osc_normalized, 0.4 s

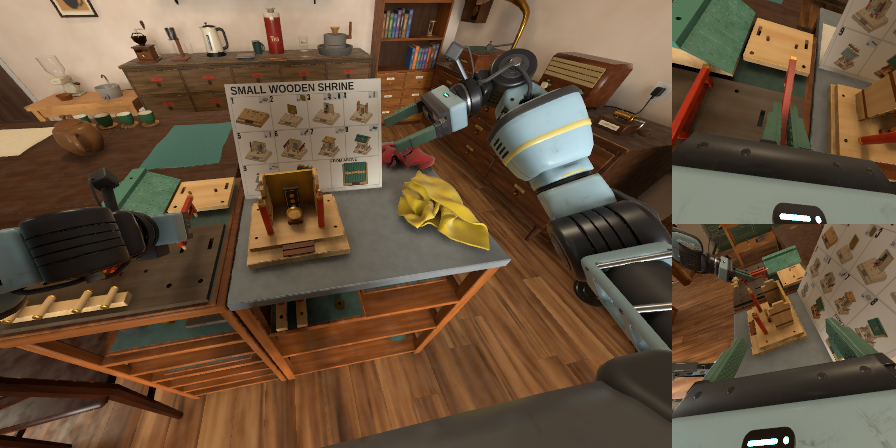R 657 -217 1027, 14 88 -45, 99 -16 -1, 110. L 586 246 900, 77 1 -64, 1 -100 0, 9. Base. Head -10 46. Camera 218 -14 1232, 68 -12 -72, -17 -98 0

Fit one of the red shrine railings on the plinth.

[0.000, 0.000, 0.000, 0.000, 0.000, 0.000, -1.00, 0.078, -0.523, -0.026, 0.000, 0.000, 0.000, 1.00, 0.000, 0.000, 0.000, 0.000, 0.000]
